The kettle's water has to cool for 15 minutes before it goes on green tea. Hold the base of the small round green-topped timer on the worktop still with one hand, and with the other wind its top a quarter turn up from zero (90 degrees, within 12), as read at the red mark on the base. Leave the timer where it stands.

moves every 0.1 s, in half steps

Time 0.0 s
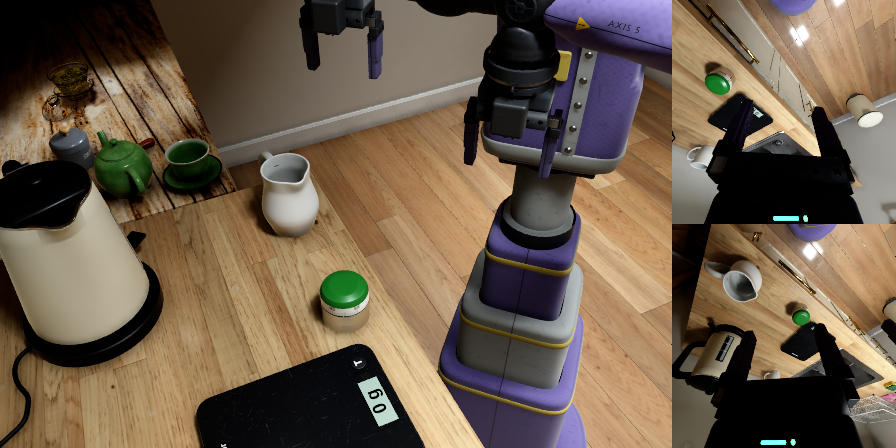C541 R501589417500600500592500462068e481560466 L545604386500600500592500462068e597565367

R503498503 L503498503
R503500497500488500500 L499500502499490504500
R502502488501468498500 L490502500497476513500
R502506481501446498500 L482506500499462523500
R503510474501428498500 L474508500501448530500
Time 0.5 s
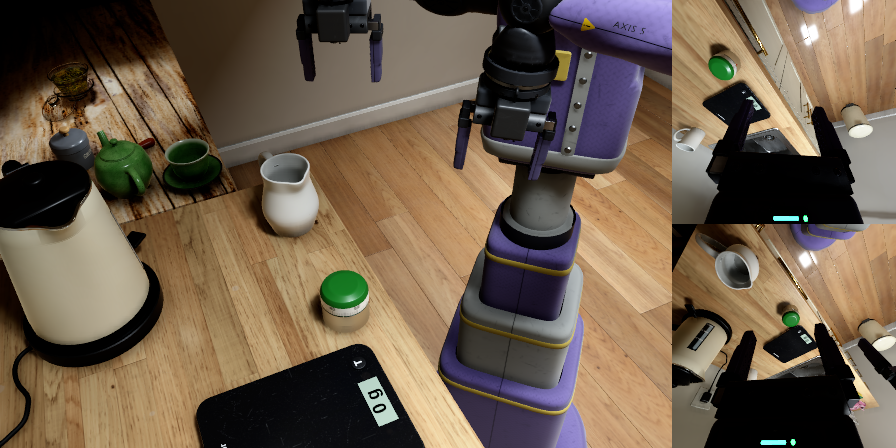C541 R501591414501600501600499492068e481558464 L541605385488599498598511483068e598566366

R501516470503418497500 L469512500505440532500
R501520467501416496500 L469516500506440534500
R501524470501418496500 L469518500510442534500
R501530470501418496500 L469520500515444535500
R501534470499416494500 L469524500518444538500
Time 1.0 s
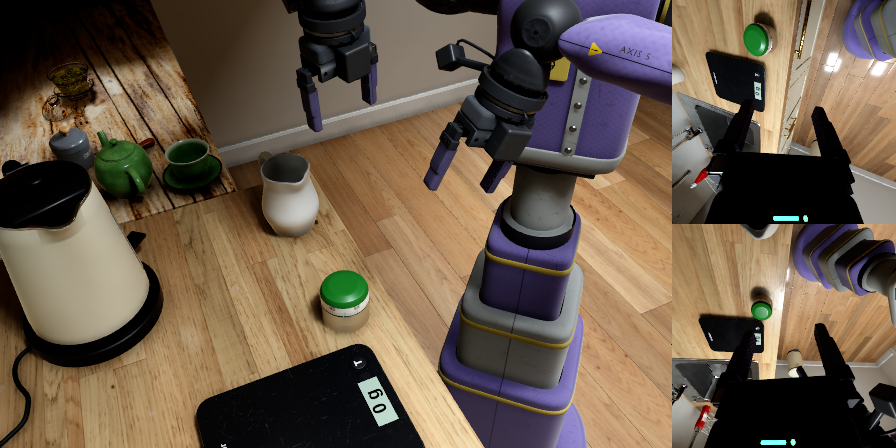C541 R501598405503600505575494566068e480557456 L531610385460591492583540539068e600572365

R501538470501416493500 L469528500521444538500
R502540473499422494500 L473530501520450535500
R500538474498432493500 L475530502520460532500e506574508
R501538477498436493500 L476528504523464532500e503622528
R502546476498430493500e502506466 L475534502527460533500e503660559
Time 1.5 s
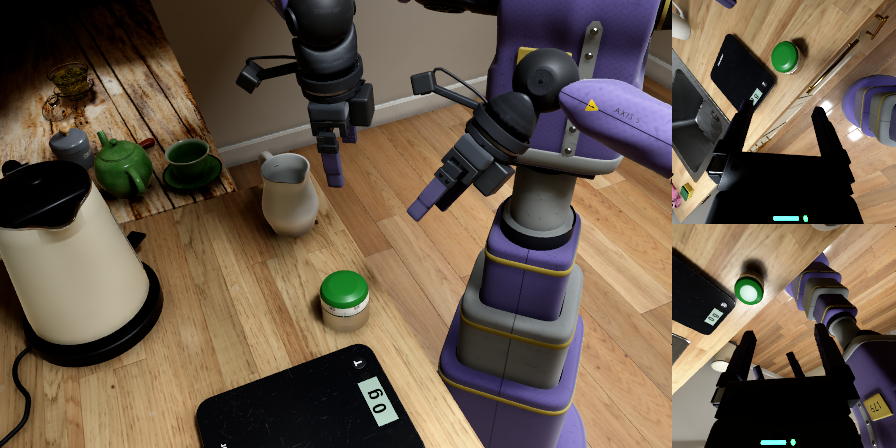C541 R500610397506599509514491599068e480560447 L522619385436576488543547577068e602593368

R502554473498422493500 L472542500532456537500e506660590
R501562470498418490500 L473548498537456540500e511636607
R500566469496418489500 L473552498539460540500e513610614
R500572469496418489500 L472558500541462541500e510584617
R501574470496418489500 L472560500541466541500e505560613
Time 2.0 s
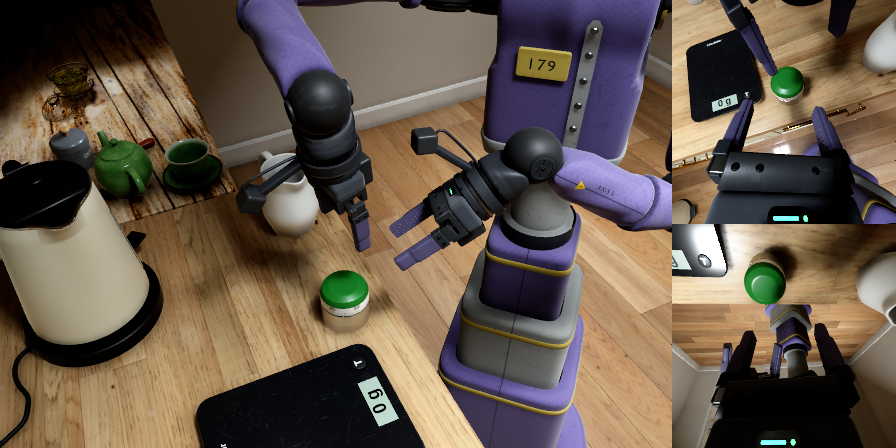C541 R500629388508599512439495579068e481566436 L514633384417553484494520598068e604628396

R502564476496432492500 L479552501536474535500e498538597
R500552482495448493500 L486540501528480526500e490522575
R502528491497470495500 L494524501517488514500e490508544
R504508498
hold
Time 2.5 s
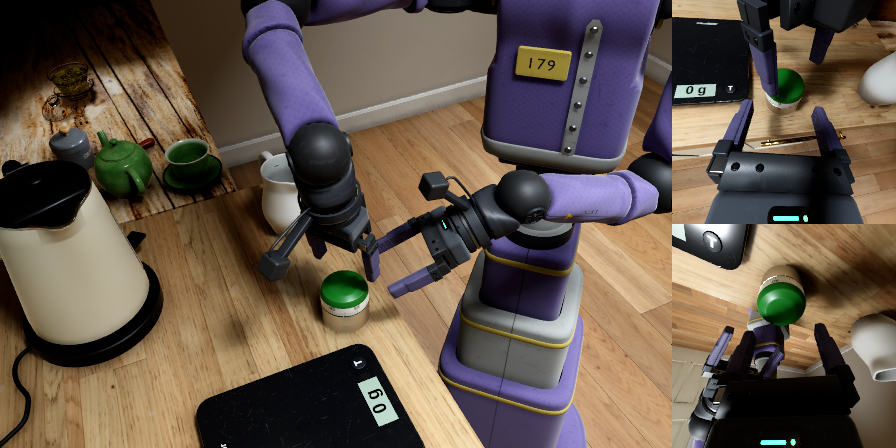C541 R500638384509599513417500555068e483571430 L510641384411542482480500598068e604633413

hold
R502496501
hold
hold
L503496503
hold
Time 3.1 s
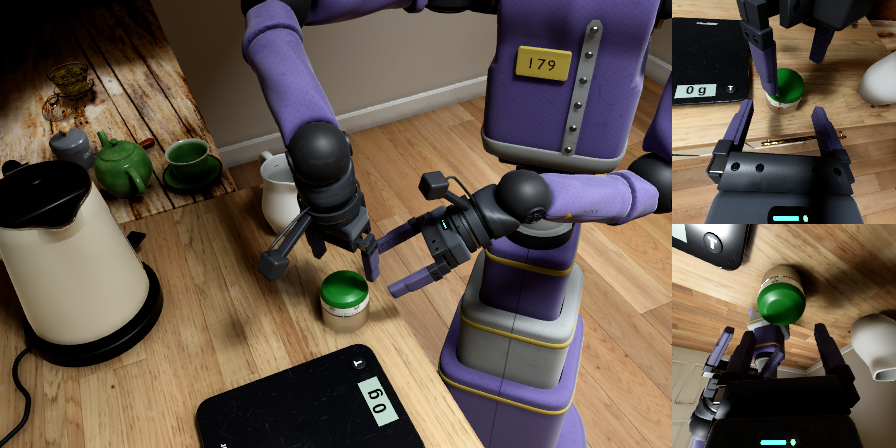C541 R499638384509599513417500556068e483571430 L510640384411543482480500598068e604633413

L503498503
hold
hold
R501502498504500498500 L493518499499500502500
R500506497508500496500 L481536498
R501506496509500495500 L476544498
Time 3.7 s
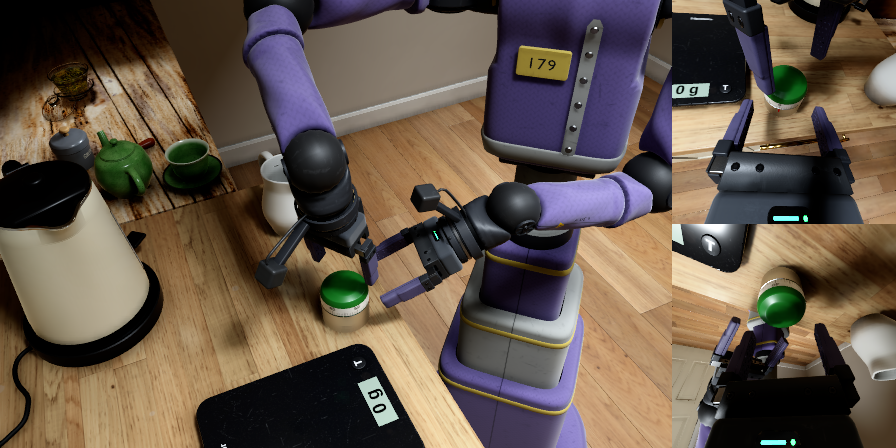C541 R499639384511598517417500556068e484572428 L507646384411542482480500598068e602633413

R501506496509500495500 L474544500
R500506497508500494500 L471538497
R501508498507500495500 L470530496
R503510500 L474520497
R504512501 L480512496
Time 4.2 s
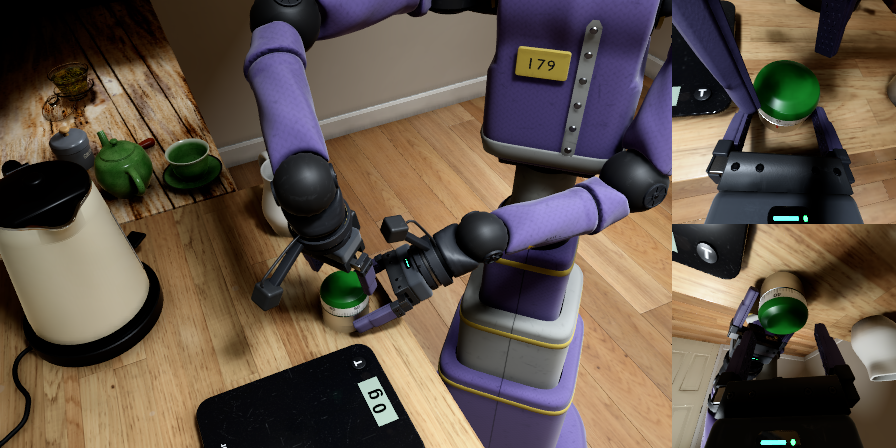C541 R498642382515596523417500556068e486575424 L499655382411542482480500598068e594631411

R503510503 L487506497
R502506501 L493504499
R503502503
R503500503
hold
L503498503500500500460
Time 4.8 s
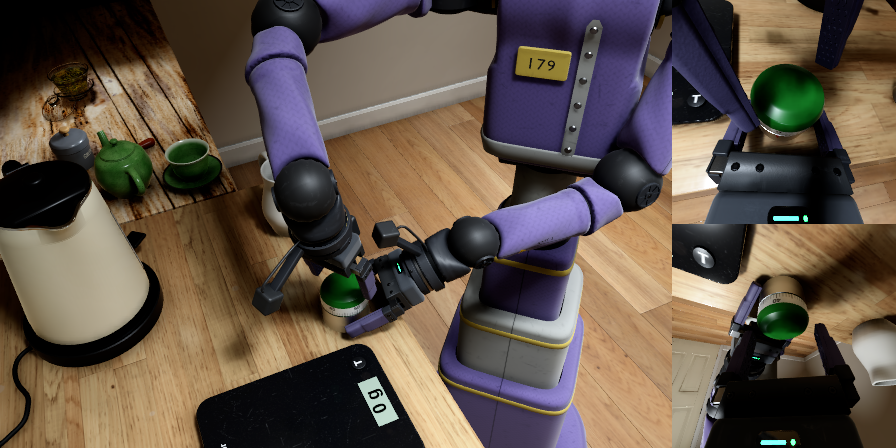C541 R498644382515596523417500556068e486576424 L497656382411542482480500598068e592630410

L503498503500500500460
L503498503500500500460
L502498501500500500460
L502498501500500500490
L504498501500500500490
L504498501500500500490
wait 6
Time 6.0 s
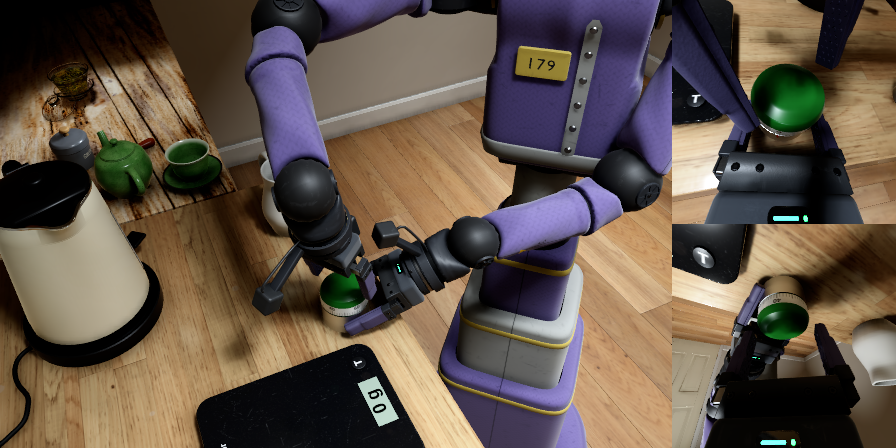C541 R498644382515596523417500556068e486576424 L497656382411542482480500598061e592629410

R507496504
hold
hold
hold
R502506501
